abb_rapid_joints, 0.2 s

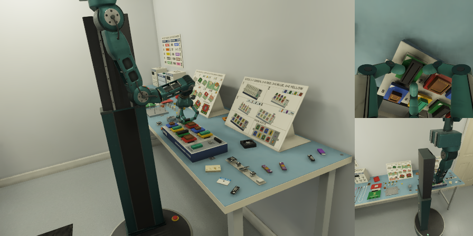R joints -101 7 93 39 -92 102, -52 331 61, 1 0 -100, 100 4 1, 42, tips 0 -29 136, 25 15 136, -25 15 136. Torso joints 833. Base. Camera 1128 -81 509, -91 28 -32, 33 94 -11
MoveAbsJ [-100.7,6.8,92.9,39.0,-92.0,102.5], vmax, fine, tool0;
g_MoveTo 41.6;
Set_thumb [0.0,-29.1,136.3];
Set_index [25.1,14.5,136.0];
Set_middle [-25.3,14.6,135.9];
Set_torso [832.9];
Set_base [0.0,0.0,0.0];

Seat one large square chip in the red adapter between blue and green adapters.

MoveAbsJ [-100.5,6.8,95.0,39.0,-93.5,104.1], vmax, fine, tool0;
g_MoveTo 42.1;
Set_thumb [0.0,-30.1,136.3];
Set_index [25.9,15.1,136.1];
Set_middle [-25.8,14.7,136.1];
